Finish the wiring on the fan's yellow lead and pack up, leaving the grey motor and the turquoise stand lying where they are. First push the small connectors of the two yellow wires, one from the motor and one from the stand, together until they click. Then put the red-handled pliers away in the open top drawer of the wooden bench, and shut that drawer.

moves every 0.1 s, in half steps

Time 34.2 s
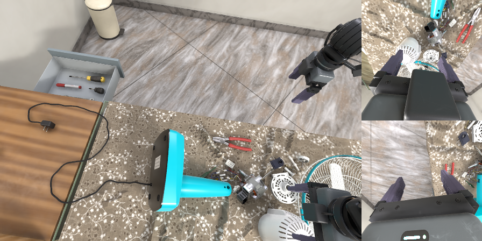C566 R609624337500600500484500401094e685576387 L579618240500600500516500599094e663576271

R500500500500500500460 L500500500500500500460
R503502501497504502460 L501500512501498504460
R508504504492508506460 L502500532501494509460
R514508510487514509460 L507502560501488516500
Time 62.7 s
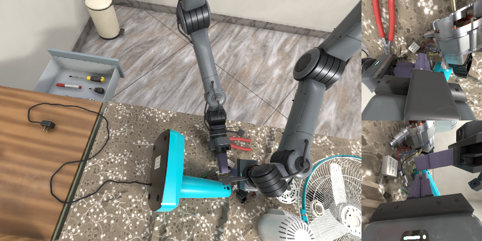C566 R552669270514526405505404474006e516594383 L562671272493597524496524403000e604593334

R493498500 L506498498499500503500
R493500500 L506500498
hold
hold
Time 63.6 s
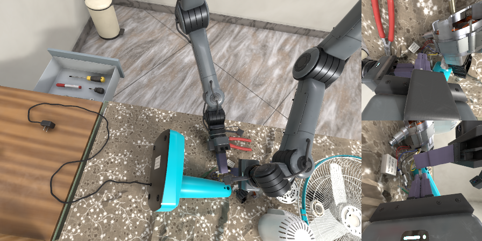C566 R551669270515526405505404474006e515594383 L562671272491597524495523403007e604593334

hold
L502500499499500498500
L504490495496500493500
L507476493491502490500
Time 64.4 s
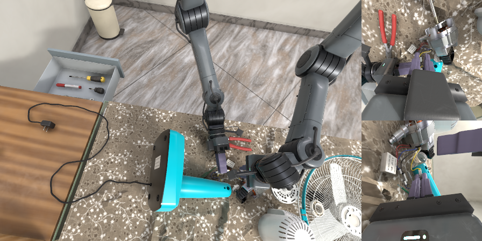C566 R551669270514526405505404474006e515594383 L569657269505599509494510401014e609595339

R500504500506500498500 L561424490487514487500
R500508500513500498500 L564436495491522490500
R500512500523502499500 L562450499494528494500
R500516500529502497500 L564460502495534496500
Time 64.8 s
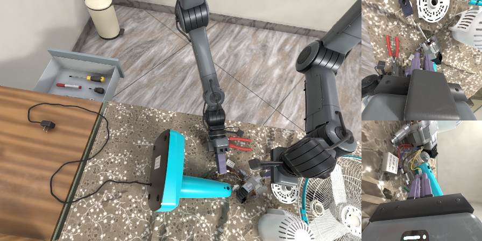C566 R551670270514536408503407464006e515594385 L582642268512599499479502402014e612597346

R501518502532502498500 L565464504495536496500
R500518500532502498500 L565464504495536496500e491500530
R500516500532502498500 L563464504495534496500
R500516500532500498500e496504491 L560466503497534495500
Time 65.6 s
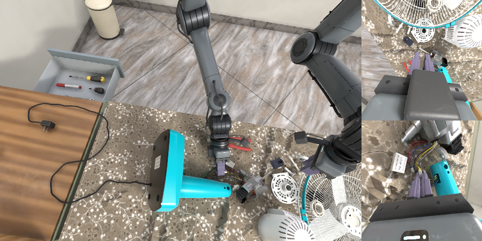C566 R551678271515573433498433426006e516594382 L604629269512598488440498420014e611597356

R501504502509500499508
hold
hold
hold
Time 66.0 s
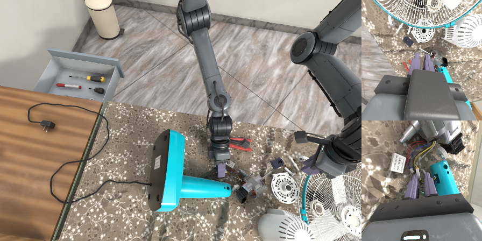C566 R551677270515575436498436424015e517594381 L604629269513598488440498420014e611597356

hold
hold
hold
hold
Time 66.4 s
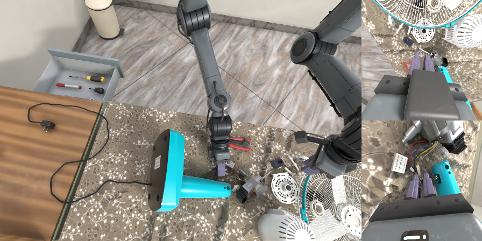C566 R551678271516575436498436423013e517594381 L604629269513598488440498420014e611597356

R499496506
R497488514
R497480521503500501500
R499474527506502501540
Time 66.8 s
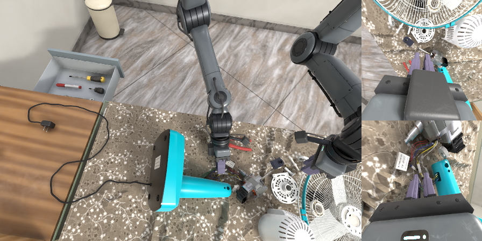C566 R551675273515576437498437423014e516593385 L604629269513598488440498420014e611597356

R508476533514504503540e498494523
R517484539522506504540e498498508
R522488543529506504540e509498499
R527488547533506506540e512500489
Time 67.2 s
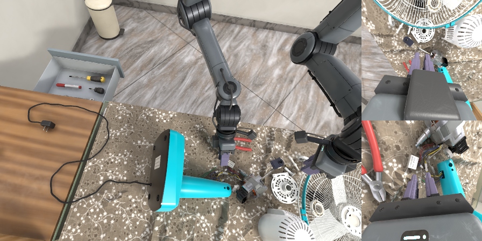C566 R554671282512585449496449414029e517592388 L604629269513598488440498420014e611597356

R527488547535508505540e505506475
R527488547535508505532e497510463
R527488547536508507500e495512453
R528488549536508507500e503510447
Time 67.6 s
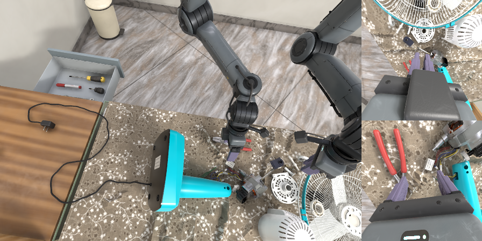C566 R560668293506596472492473404075e517594381 L604629269513598488440498420014e611597356

R528488549535508505500e510508443
R527486547533508506500e509506438
R520488537528506505500e500504440
R514492524519504504500e494504451
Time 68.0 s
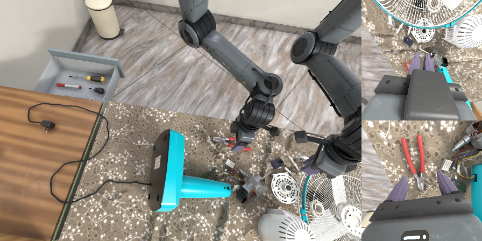C566 R565666302502600493488493401075e518595369 L604629269513598488440498420014e611597356

R505498514511502502500
hold
L500500500
R500500500501500502500
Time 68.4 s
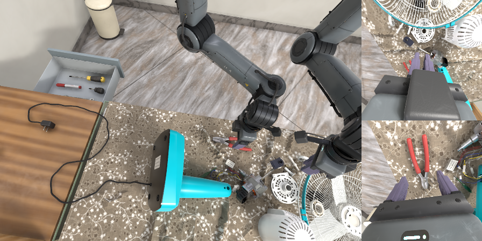C566 R566665304501600500486500401075e517596366 L604629269513598488440498420014e611597356

hold
hold
hold
Re484502498
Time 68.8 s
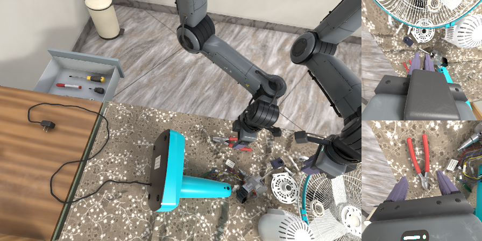C566 R566665305500600500486500401075e517596365 L604629269513598488440498420014e611597356

Re469506497
R499500498e464506497
Re468506500
Re472504502
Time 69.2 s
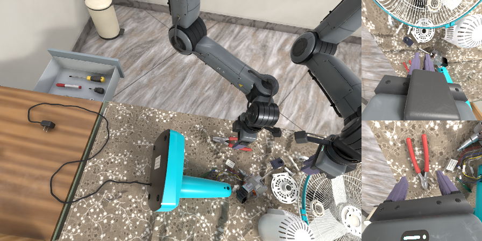C566 R566665304500600500486500401075e510597364 L604629269513598488440498420014e611597356

Re475504505
R498506501
R498516501e496502512
R500528500
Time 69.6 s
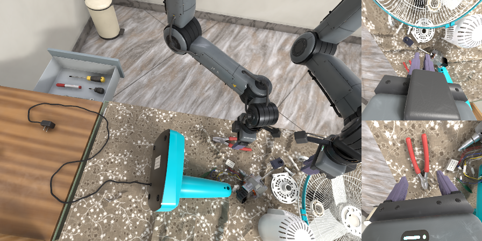C566 R566667304500600500486500401075e507597365 L604629269513598488440498420014e611597356

R497542499
R497548499
R500542500
R500534500
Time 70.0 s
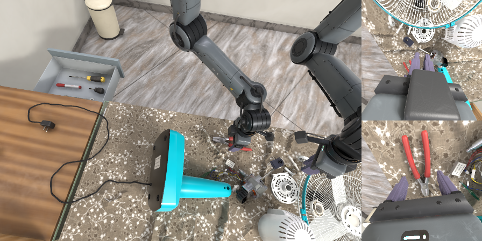C566 R566676304500600501486501401075e512597368 L604629269513598488440498420014e611597356

R499526498
R500520500
R501514502
R500510500
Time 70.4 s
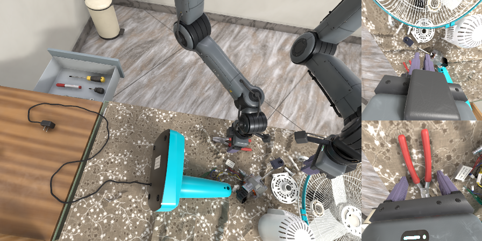C566 R566681304500600501486501401075e515596369 L604629269513598488440498420014e611597356

hold
hold
R500500500500500500460
R500500500500500500460
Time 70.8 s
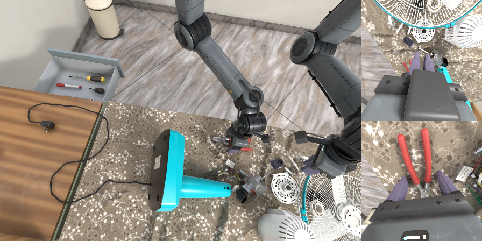C566 R566681304500600500486500401075e515596369 L604629269513598488440498420014e611597356

R500500500500500500460
hold
R500500500500500500464
hold
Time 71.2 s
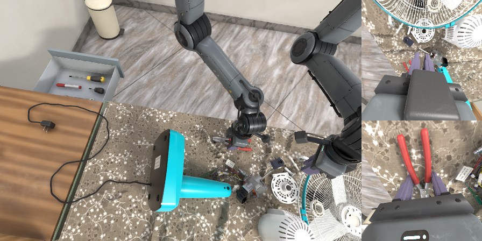C566 R566681304500600500486500401049e515596369 L604629269513598488440498420014e611597356

hold
hold
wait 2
R498490501
R498480501
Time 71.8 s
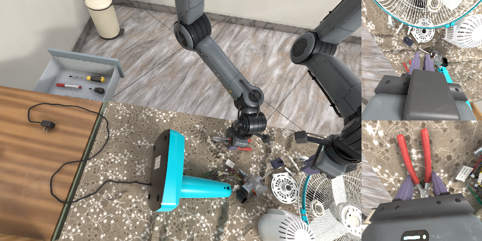C566 R566681304500600500486500401048e514596369 L604629269513598488440498420014e611597356

R500464500
R501446497
R501430497
R500424500500500500500
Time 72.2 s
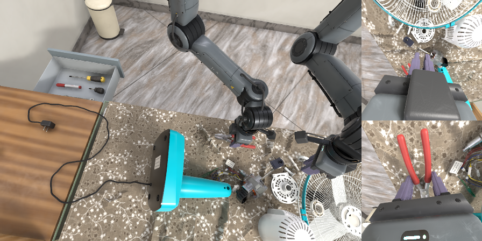C566 R566670304500600500486500401048e508597367 L604629269513598488440498420014e611597356

R500434500
R500452500
R501474502
hold
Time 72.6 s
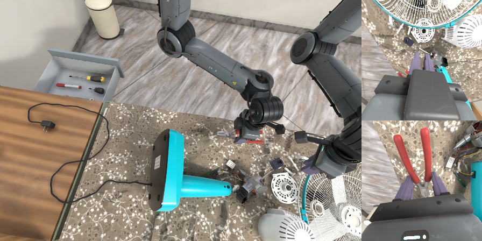C566 R566659304500600500486500401048e502598361 L604629269513598488440498420014e611597356

hold
hold
hold
hold
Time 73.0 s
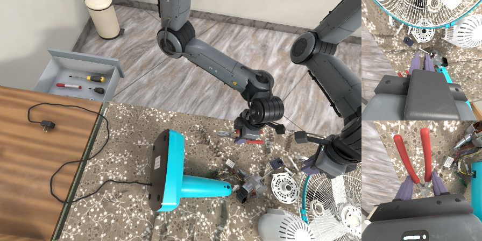C566 R566659304500600500486500401048e502598361 L604629269513598488440498420014e611597356

hold
B498498500
B495494499
B491488499
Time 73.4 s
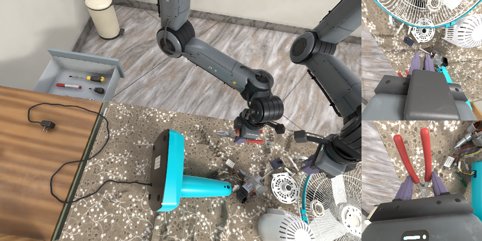C566 R565659305500600500486500401048e501598362 L603629270513598488440498420014e610597357

B486481498
B482475498
B478470497
B474465497
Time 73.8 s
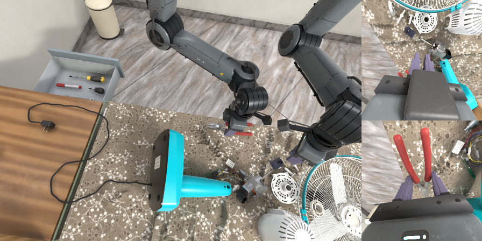C566 R555659313500600500486500401048e491598371 L593629278513598488439498421014e600597365

R498500501 B471461497
R497500502 B468457496
B465453495
B463450495
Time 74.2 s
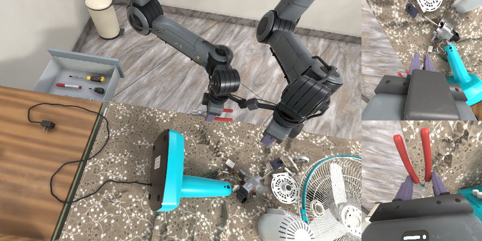C566 R539659327500600500485500401048e474598387 L577629291513598488438498421014e582597380

B461448496
B459446496
B458444495
B458444494
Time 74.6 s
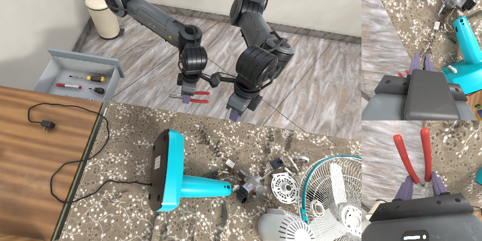C566 R513659349500600500483500401048e451598408 L550629313512598488437498422014e560597400

B458444495
B458444495
B459445495
B461447495
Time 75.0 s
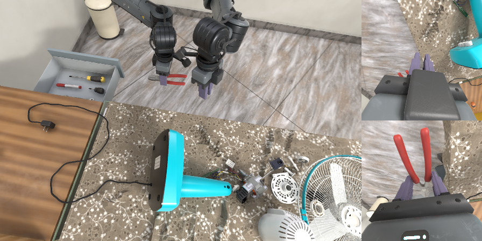C566 R490659371500600500481500402048e429598430 L526629333512598487436498423014e537597420

B463450496
B465453496
B467456496
B470460496
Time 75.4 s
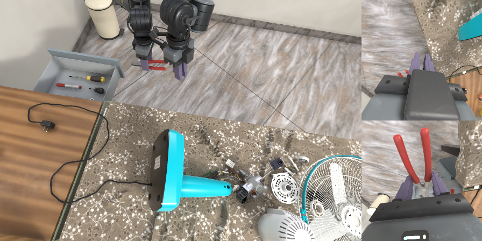C566 R470659389500600500480500402048e410598449 L506629351512598487435498424014e518597438

B474465497
B478470497
B482475498
B485481498
